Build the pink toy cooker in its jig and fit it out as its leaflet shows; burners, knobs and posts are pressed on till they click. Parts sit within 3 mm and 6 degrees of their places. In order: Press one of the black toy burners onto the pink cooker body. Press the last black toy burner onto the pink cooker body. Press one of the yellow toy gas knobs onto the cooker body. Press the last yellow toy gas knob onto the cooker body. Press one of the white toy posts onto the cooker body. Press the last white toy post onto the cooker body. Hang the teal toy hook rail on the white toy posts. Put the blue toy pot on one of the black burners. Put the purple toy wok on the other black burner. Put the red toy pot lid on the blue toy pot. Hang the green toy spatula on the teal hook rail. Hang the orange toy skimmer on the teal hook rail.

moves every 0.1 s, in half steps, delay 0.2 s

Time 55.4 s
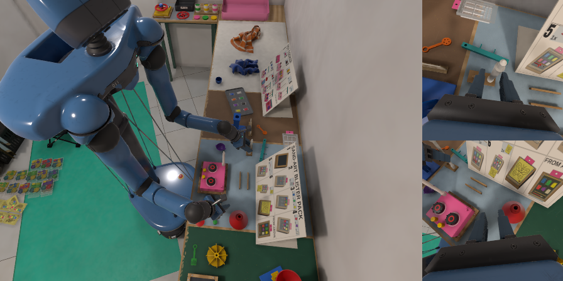C557 R508760330552576539560500420026e413746345 L547780416564577495492500400034e437747452

L496502498
hold
hold
hold
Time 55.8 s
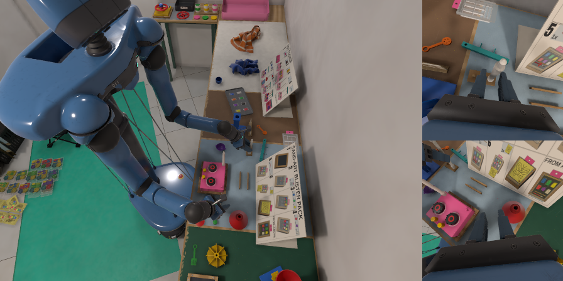C557 R508760330552576539560500420026e413746345 L547780416564577495492500400014e437747452

hold
hold
hold
L498488499
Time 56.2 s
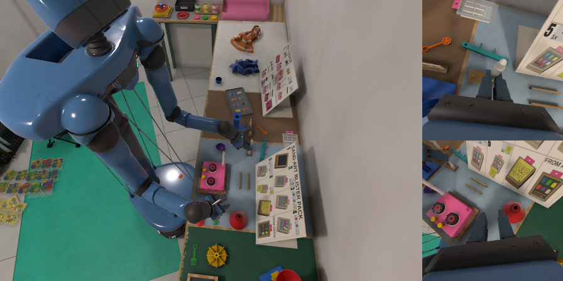C557 R508760330552576539560500420026e413746345 L547780416564577495492500400010e437747452

L496476498
L497464496500502500500
L497454496
L498442499500504500500
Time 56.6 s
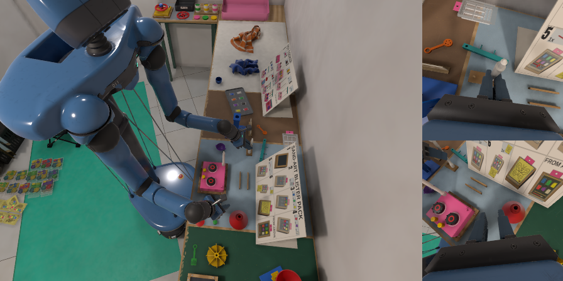C557 R508760330552576539560500420026e413746345 L547775416564577495492500400009e437747452

L496432495500506500500
L482424479501510503500
L466420462501516503500
L454424449501520503500
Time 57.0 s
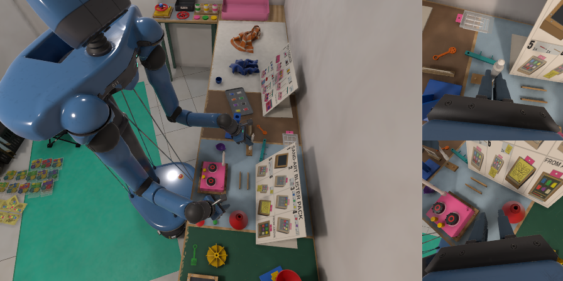C557 R508760330552576539560500420026e413746345 L546763415564577492488500401011e441746450

L445432442501522503500
L438440436499522502500
L437448431499520502500
L432464426500520500500
